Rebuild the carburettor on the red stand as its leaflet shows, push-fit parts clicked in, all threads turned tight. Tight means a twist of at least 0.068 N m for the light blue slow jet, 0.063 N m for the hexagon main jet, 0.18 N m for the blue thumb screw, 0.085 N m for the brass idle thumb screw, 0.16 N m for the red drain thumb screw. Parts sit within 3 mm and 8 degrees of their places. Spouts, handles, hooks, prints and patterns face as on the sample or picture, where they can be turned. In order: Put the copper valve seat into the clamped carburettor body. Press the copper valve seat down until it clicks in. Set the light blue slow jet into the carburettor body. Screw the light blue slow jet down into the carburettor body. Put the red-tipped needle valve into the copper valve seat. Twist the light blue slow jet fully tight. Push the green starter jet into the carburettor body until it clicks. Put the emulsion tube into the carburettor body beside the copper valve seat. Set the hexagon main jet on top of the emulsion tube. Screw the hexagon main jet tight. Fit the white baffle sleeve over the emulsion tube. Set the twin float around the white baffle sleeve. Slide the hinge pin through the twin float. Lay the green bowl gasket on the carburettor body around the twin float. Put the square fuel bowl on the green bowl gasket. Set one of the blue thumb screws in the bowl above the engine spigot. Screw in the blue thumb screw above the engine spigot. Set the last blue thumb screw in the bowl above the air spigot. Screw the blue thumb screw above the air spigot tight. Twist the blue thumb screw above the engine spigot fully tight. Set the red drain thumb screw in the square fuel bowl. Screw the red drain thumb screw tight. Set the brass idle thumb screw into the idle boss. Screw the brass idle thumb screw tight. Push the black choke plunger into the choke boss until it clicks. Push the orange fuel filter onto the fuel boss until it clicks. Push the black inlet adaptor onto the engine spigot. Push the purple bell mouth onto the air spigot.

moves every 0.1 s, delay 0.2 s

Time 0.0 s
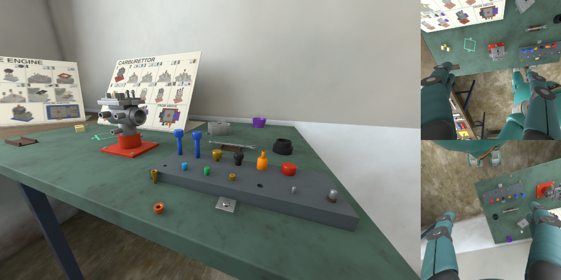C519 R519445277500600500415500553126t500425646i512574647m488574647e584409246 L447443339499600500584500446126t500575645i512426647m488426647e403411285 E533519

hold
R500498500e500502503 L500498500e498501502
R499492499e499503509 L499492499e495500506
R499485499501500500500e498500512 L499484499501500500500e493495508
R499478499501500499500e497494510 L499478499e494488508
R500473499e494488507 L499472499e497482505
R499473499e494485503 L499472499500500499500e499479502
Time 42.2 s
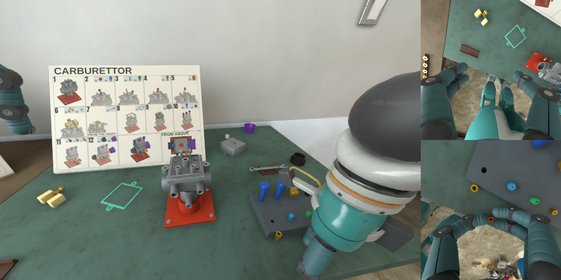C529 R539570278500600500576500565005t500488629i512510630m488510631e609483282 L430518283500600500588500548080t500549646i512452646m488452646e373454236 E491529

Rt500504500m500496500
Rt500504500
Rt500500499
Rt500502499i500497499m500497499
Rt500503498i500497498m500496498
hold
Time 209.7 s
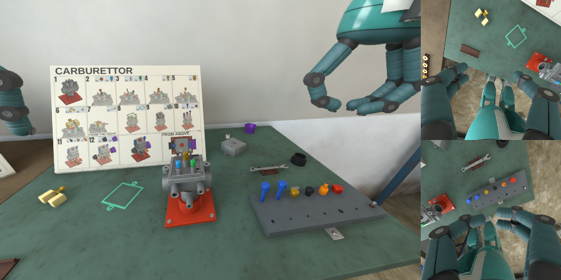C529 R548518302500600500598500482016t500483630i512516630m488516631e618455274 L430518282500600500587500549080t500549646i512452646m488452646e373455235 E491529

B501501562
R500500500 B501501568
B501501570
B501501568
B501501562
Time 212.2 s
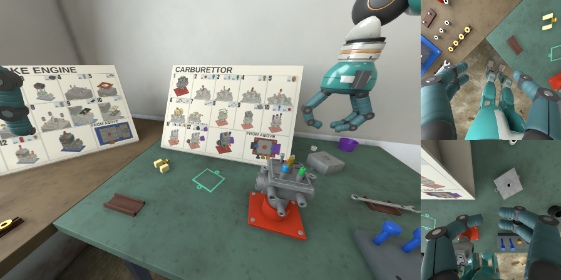C529 R572538332499600500597501477023t500479630i512520630m488520631e619465274 L431517283500600500588500548080t500549646i512452646m488452646e374454235 E491529

R529527539
R528527538501501499500
R525524535501501499500
R520521529501502499500
R512519517
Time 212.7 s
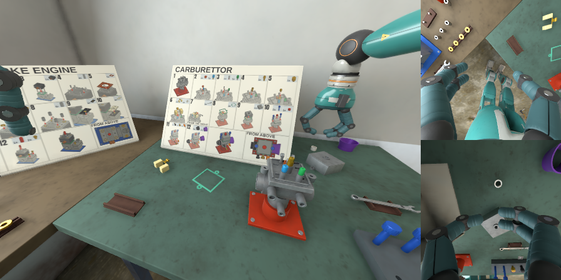C529 R589556355500600499596500473023t500479630i512520630m488520631e606480285 L431519284500600500588500548080t500549646i512452646m488452646e373456237 E491529

R505517507
R501510502
hold
R499500501
hold
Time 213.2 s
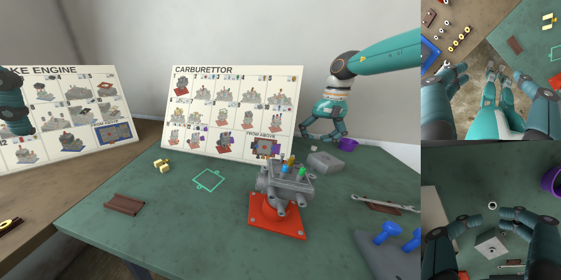C529 R592561359500600500596500472023t500479630i512520630m488520631e600483287 L431517283500600500588500548080t500549646i512452646m488452646e374454235 E491529

hold
hold
R502505502
R504510504500499501500
R503513503
R502512501500500500500
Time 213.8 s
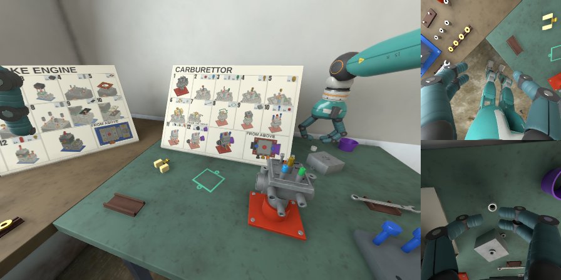C529 R593563360500600500596500472023t500479630i512520630m488520631e599484288 L431517283500600500588500548080t500549646i512452646m488452646e374454235 E491529

R500512500
R500511500
R500509500
R501506500
R500504500
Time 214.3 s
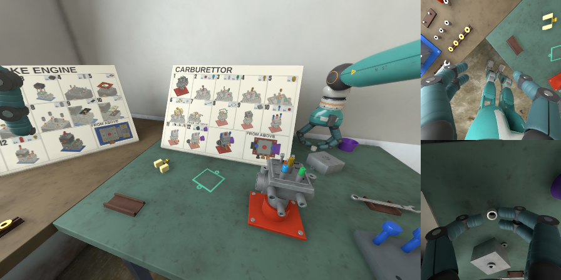C529 R593570360500600500596500473023t500479630i512520630m488520631e594489289 L431517283500600500588500548080t500549646i512452646m488452646e374454235 E491529

hold
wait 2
Rt500507500i500495500m500495500
hold
Ri500495500m500495500
Rt500503500i500495500m500495500
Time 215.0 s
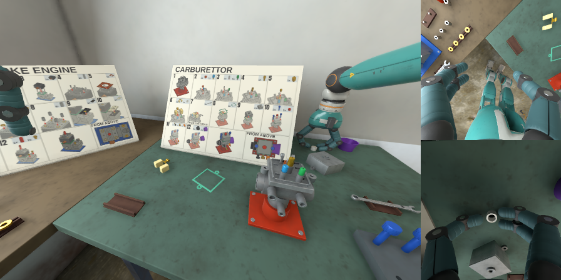C529 R593571360500600500596500473022t500480630i512519630m488519631e593489289 L431517283500600500588500548080t500549646i512452646m488452646e374454235 E491529

Rt500502500i500495500m500495500
Rt500503500i500495500m500495500
Rt500498500i500495500m500499500
Rt500500499i500499499m500499499
Rt500503497i500498498m500497498
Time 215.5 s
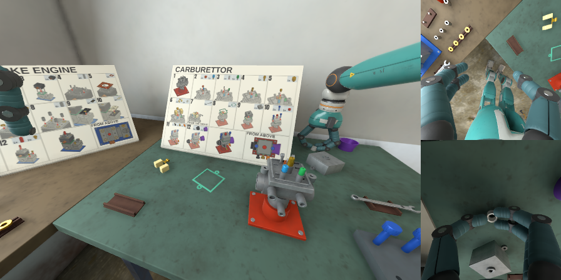C529 R593571360500600500596500473009t500486630i512512631m488512631e593489289 L431517283500600500588500548080t500549646i512452646m488452646e374454235 E491529

Rt500503498i500500499m500498499
R500497500m500499499
R500491500
R498483496i500499499m500498499
R495476486t500503499i500498499m500497499
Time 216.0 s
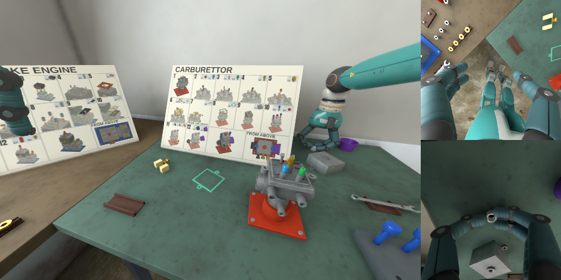C529 R593570360500600500596500473009t500486629i512511631m488512631e594489289 L431517283500600500588500548080t500549646i512452646m488452646e374454235 E491529

R493473475
R491474466
R489475460i500497498m500496498e537472475
R487473457
R485471455t500503499i500496498
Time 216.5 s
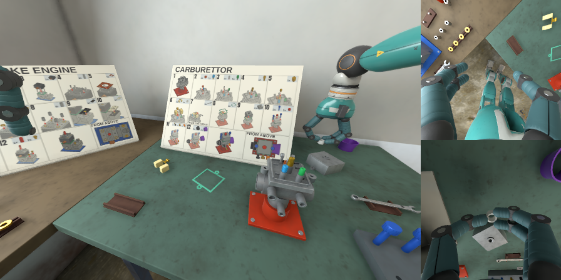C529 R590558351500600501596500473008t500486629i512512631m488512631e610478281 L431517283500600500588500548080t500549646i512452646m488452646e374454235 E491529

R485471454
R486470453499500501500
R486470454
R485470455
R485470455
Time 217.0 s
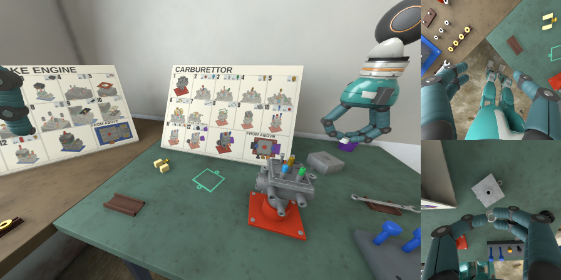C529 R584543327500600501596500473008t500486629i512511630m488512631e625464267 L431517283500600500588500548080t500549646i512452646m488452646e374454235 E491529

R486471456
R488475461
R490479468
R492484476
R494489483
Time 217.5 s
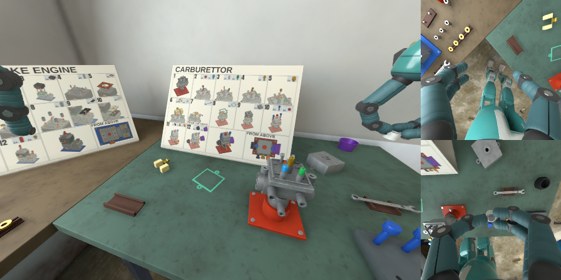C529 R577527303500600501596500473008t500486629i512511630m488512631e632454254 L431517283500600500588500548080t500549646i512452646m488452646e374454235 E491529

R497495492
R500498498
hold
hold
R484497504500499500500
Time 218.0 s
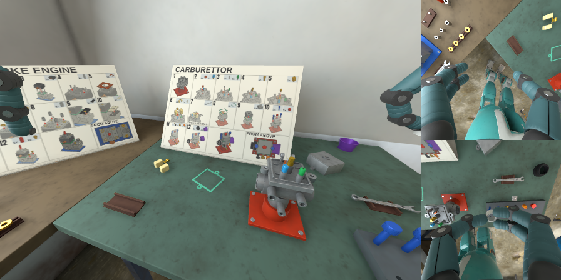C529 R574522295500600500596500473008t500486629i512511630m488512631e633451250 L431517283500600500588500548080t500549646i512452646m488452646e374454235 E491529

R468494508500497500500e487507530
R462493511500496500500e481507536
R463493511500496500500e480506534
R468493508500497500500
R473495506500498500500
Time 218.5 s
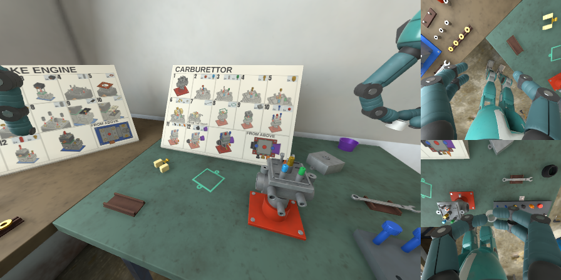C529 R564522298500600500597500476008t500486629i512511630m488512631e628455260 L431519284500600500588500548080t500549646i512452646m488452646e373456237 E491529

R480495506500498501500
R485497504
R492499502500499500500
hold
Ri500497499m500495497
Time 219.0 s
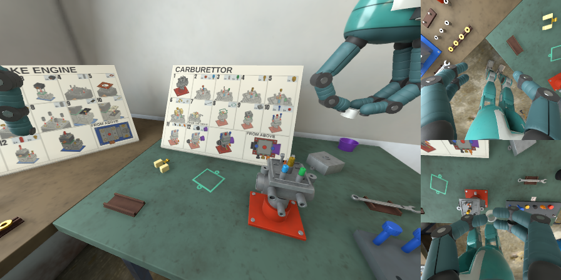C529 R550517301499600500598501481008t500486629i512511630m488512631e620455272 L431517283500600500588500548080t500549646i512452646m488452646e374454235 E491529

hold
B500500499
B500500491
B500500477
B500500461
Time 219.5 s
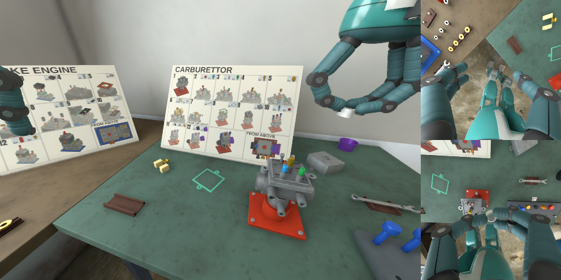C529 R550517301500600500598500481008t500486629i512511631m488512631e620455271 L431517283500600500588500548080t500549646i512452646m488452646e374454237 E491529

B500500448
B500500438
B500500433
B500499430
B500499432
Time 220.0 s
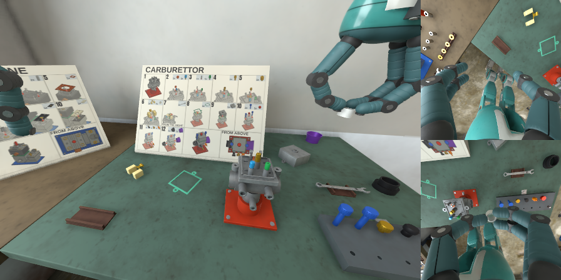C529 R553518298500600500598500478008t500486629i512511631m488512631e622457267 L434519283500600500589500545080t500549646i512452646m488452646e375455238 E491529

B500500439
B500500450
B500500464
B500500480
hold
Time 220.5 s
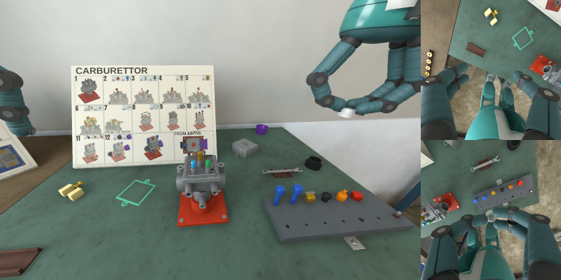C529 R552516300499600500597501477008t500486629i512511631m488512631e621455267 L433516286500600500589500545080t500549646i512452646m488452646e374453243 E491529

hold
hold
hold
hold
R480504500500494500500
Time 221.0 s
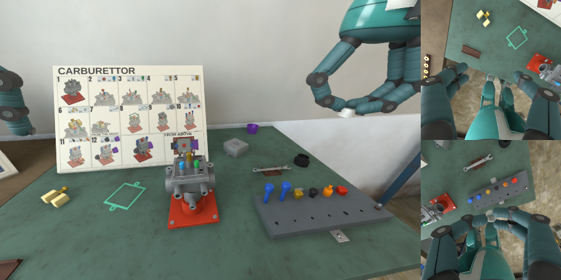C529 R549518302500600500598500481008t500486629i512511631m488512631e619456273 L430518283500600500588500548080t500549646i512452646m488452646e373454236 E491529

R460509499500488500500
R452511499500486500500
R453510500500486500500
R453510499500485500500
R453510499500485500500e457507524
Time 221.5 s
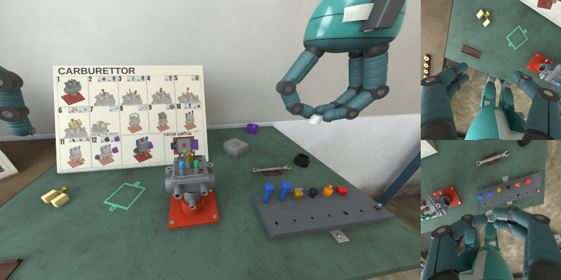C529 R535521301500600500600500495008t500486629i512511631m488512631e609460282 L430518283500600500588500548080t500549646i512452646m488452646e373455236 E491529

R453510500501486500500
R452510500501486500500
R453510499500486500500
R454509499500486501500
R460508499500488501500
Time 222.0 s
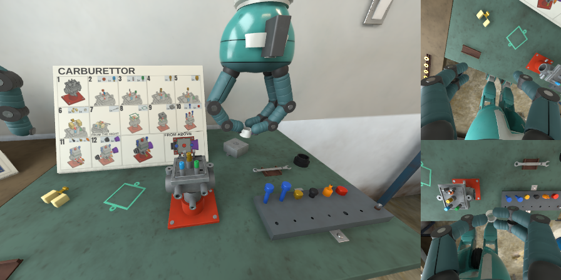C529 R510526301500600500597500522008t500486629i512511631m488512631e585465295 L430518283499600500588500548080t500549646i512452646m488452646e373455236 E491529

R467508500501490500500
R478510500501493500500
R489510500500496501500
R496507500
hold
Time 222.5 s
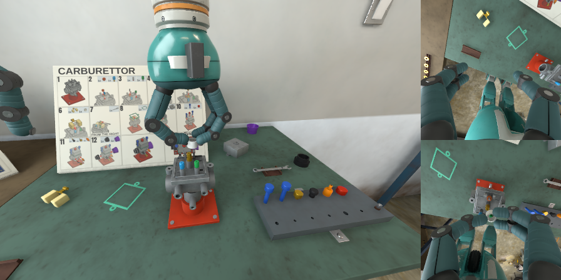C529 R490531300501600500591499542008t500486629i512511631m488512631e565469298 L430518283500600500588500548080t500549646i512452646m488452646e373455236 E491529

hold
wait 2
R500501500
R500503499
R499505499
R499506500500500499500
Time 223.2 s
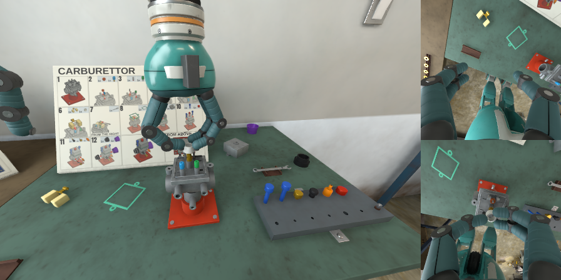C529 R489533300500600500590500543008t500486629i512511631m488512631e564471298 L430518283500600500588500548080t500549646i512452646m488452646e373455236 E491529

R500506500
R501505500
R501505500
R500505500
R500505500
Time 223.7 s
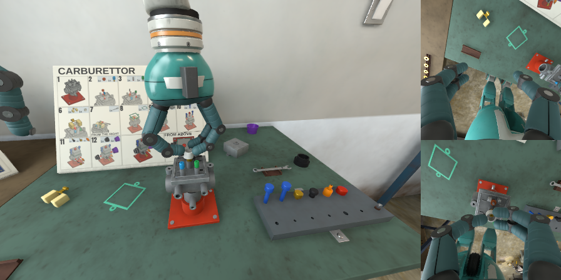C529 R489536300500600500590500543008t500486629i512511631m488512631e564472298 L430518283500600500588500548080t500549646i512452646m488452646e373455236 E491529

R500504500
R500503500
R500500500t500503499i500497498
hold
hold
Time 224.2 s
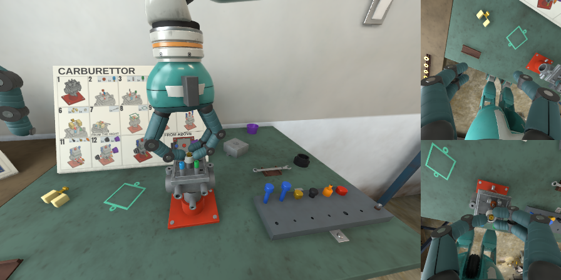C529 R489538300501600500590499543008t500486630i512511631m488511631e564473298 L430518283500600500588500548080t500549646i512452646m488452646e373455236 E491529

hold
hold
hold
R499500501
R499501501
R500501501
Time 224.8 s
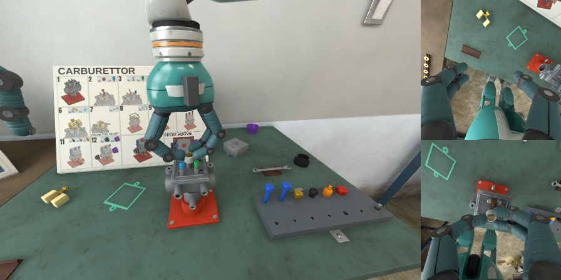C529 R489538300500600500590500543008t500486630i512511631m488511631e564473298 L430518283500600500588500548080t500549646i512452646m488452646e373455236 E491529

hold
R501501500
R501500499
hold
R500500499
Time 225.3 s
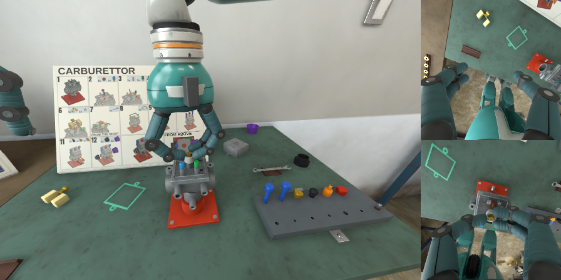C529 R489538300501600500590500543008t500486630i512511630m488511630e564473298 L430518283500600500588500548080t500549646i512452646m488452646e373455236 E491529

R500500499
R500500498
R499500498
Rt500503499i500498499m500497499
R499500500m500498499
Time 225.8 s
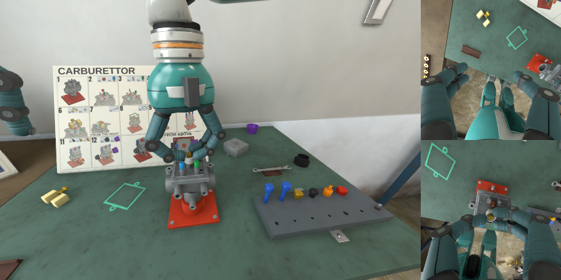C529 R489538300500600500590500543008t500486630i512511630m488511630e564473298 L430518283500600500588500548080t500549646i512452646m488452646e373455236 E491529

R498500501
hold
R499500501
R500500500
R501500500
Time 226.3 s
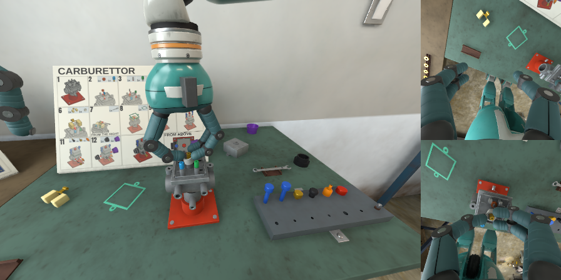C529 R488538300501600500590500543008t500486631i512511630m488510630e563473298 L430518283500600500588500548080t500549646i512452646m488452646e373455236 E491529

hold
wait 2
Rt500503498
R500502500
R501503500500500501500
R501504500t500504497
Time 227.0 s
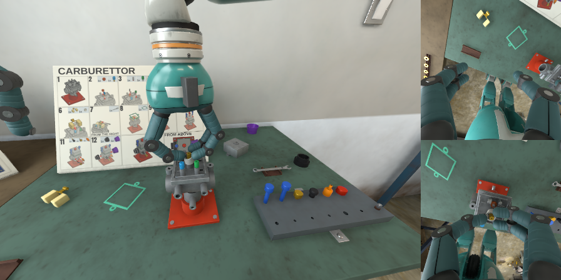C529 R489538300500600500590500543008t500486631i512511630m488510630e564473298 L430518283500600500588500548080t500549646i512452646m488452646e373455236 E491529

R500503500i500497499
R500502500
hold
R500500500i500497498
hold
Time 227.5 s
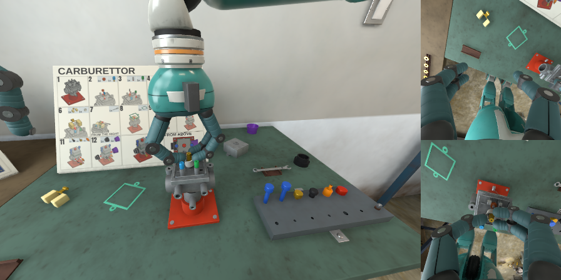C529 R489539300500600500590500543008t500486630i512511630m488510630e564474298 L430518283500600500588500548080t500549646i512452646m488452646e373455236 E491529

hold
hold
hold
hold
Rt500502498i500498499m500499500
Rt500499500i500499500m500499500
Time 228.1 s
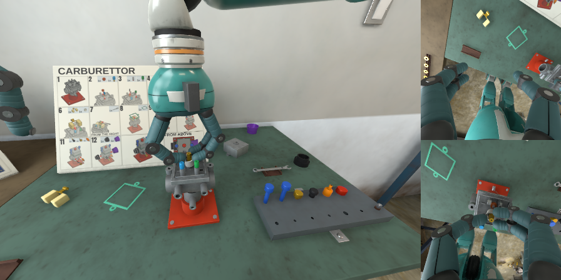C529 R489539300500600500590500543008t500486630i512511630m488510630e564474298 L430518283500600500588500548080t500549646i512452646m488452646e373455236 E491529

Rt500498500i500502500m500502500
Rt500497500i500503500m500503500
Rt500496500i500505500m500505500
Rt500496500i500505500m500506500
Rt500498500i500505501
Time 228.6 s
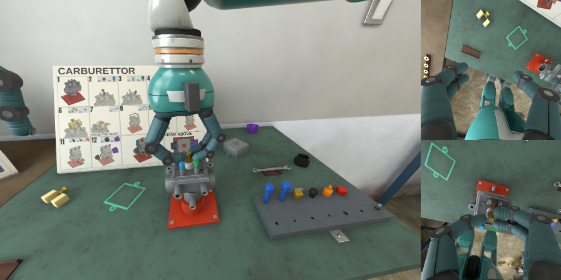C529 R489539300500600500590500543011t500484630i512513630m488512630e564474298 L430518283500600500588500548080t500549646i512452646m488452646e373455236 E491529

Ri500505501
hold
Ri500504501
R500499501
R500495500m500500501
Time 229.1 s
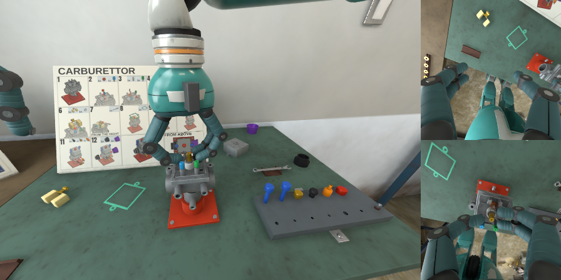C529 R489539300500600500590500543019t500481630i512518630m488517630e564474298 L430518283500600500588500548080t500549646i512452646m488452646e373455236 E491529

R500490500
R500486500i500499500
R500488500i500498500
R500494500
Ri500498500
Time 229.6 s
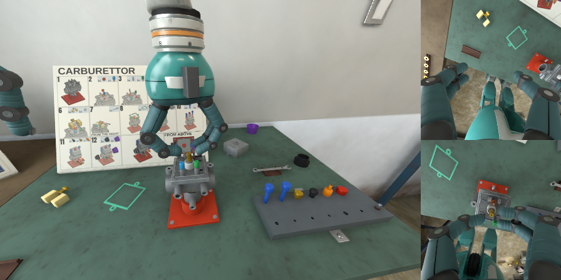C529 R489534300499600500590500543020t500481630i512519631m488517631e564471298 L430518283500600500588500548080t500549646i512452646m488452646e373454236 E491529

hold
hold
R523493500500507500500 L491516509500509500500t500494500i500505500m500505500
R546487501500514500500 L482531518500519500500
R556486502500517500500 L478538521500522500500i500505500m500505500
R555486501500517500500 L478537522501522500500i500505500m500505500
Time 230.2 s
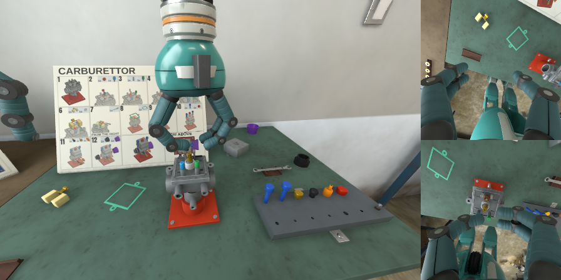C529 R495532300500600500593500537019t500481630i512517631m488517631e568470298 L428523285500600500592500540076t500547646i512454646m488454646e373456236 E491529

R554485501499517500500 L478537521501523500500t500496500i500505500m500505500
R554485501499517499500 L478538521500523500500t500496500
R553485501500516499500 L478537521500522500500t500492499i500506500m500506500
R553486501500516499500 L479536521501522500500t500498500i500502500m500502500
R547487501499514500500 L482532518501519501500t500491498i500508499m500508499e505513508
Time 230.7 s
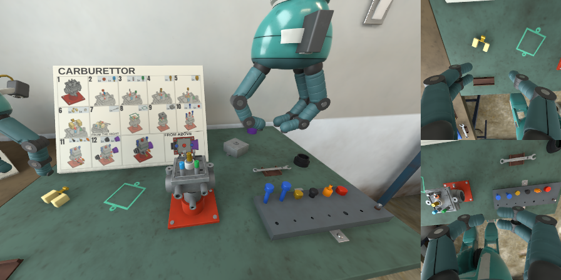C529 R525524301500600500600500506019t500481630i512517631m488517631e597464290 L416543297500600499600500499063t500541646i512460646m488460646e373466238 E491529

R540490501499512500500 L485529514501515501500t500502500i500499500m500499500
R529492501500509499500 L491522509501509500500
R521495501500507499500 L496518503501504500500
R511497500 L499509501
L500503500500500500500
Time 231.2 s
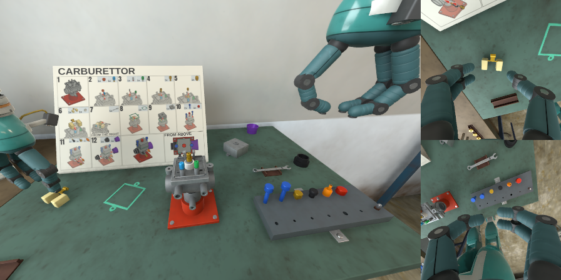C529 R546518302500600500599500483019t500481630i512517631m488517631e616458276 L408559304500600500596500472058t500538645i512463646m488463646e375474242 E491529

hold
hold
hold
L502506499500501500500
L504512499
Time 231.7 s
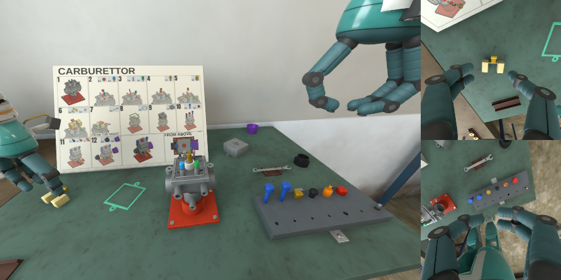C529 R548518302500600500598500481019t500481630i512517631m488517631e618458274 L408560304500600500596500472060t500539645i512462646m488462646e375476242 E491529

L503515499500501500500
L501513500
L500511500
L500508500
hold
